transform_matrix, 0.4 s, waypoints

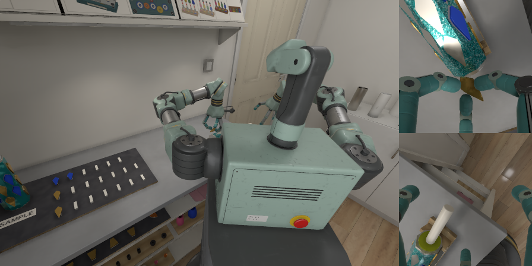R 725 -208 137, 29 24 -93, -72 -59 -37, 138, tips 0 -77 146, 67 39 147, -67 39 147. L 532 121 135, -1 0 -100, -79 -61 0, 20, tips 0 21 133, 14 -8 132, -15 -8 132. Base. Camera -335 196 659, 84 0 -54, 3 -100 5
right matrix: 0.636 -0.716 0.289 0.725 -0.772 -0.589 0.239 -0.208 -0.001 -0.375 -0.927 0.137; gripper: 0.138; thumb: 0.000 -0.077 0.146; index: 0.067 0.039 0.147; middle: -0.067 0.039 0.147
left matrix: 0.607 -0.795 -0.010 0.532 -0.795 -0.607 0.005 0.121 -0.010 0.005 -1.000 0.135; gripper: 0.020; thumb: 0.000 0.021 0.133; index: 0.014 -0.008 0.132; middle: -0.015 -0.008 0.132
base: 0.000 0.000 0.000

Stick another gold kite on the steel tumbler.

right matrix: 0.636 -0.716 0.289 0.726 -0.772 -0.589 0.239 -0.208 -0.001 -0.375 -0.927 0.137; index: 0.067 0.039 0.146; middle: -0.067 0.039 0.146
left matrix: 0.513 -0.858 -0.002 0.558 -0.858 -0.513 0.004 0.076 -0.005 0.000 -1.000 0.120; gripper: 0.005; thumb: 0.000 0.014 0.129; index: 0.011 -0.002 0.129; middle: -0.013 -0.004 0.130
